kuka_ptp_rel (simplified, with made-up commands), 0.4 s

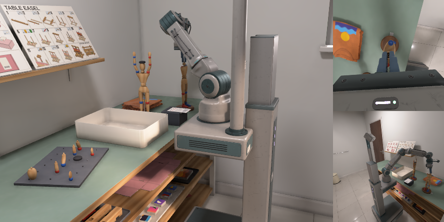R joints 15 44 -67 78 41 69 -5, 414 -499 318, 7 -24 -97, -97 -25 -1, 5. Torso joints 481. Base. Camera -361 1367 564, 42 -86 -27, -90 -43 -3

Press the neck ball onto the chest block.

PTP_REL {A1 0.11, A2 0.77, A3 0.79, A4 1.06, A5 0.46, A6 -1.72, A7 -0.32}
GRIP(0.0)
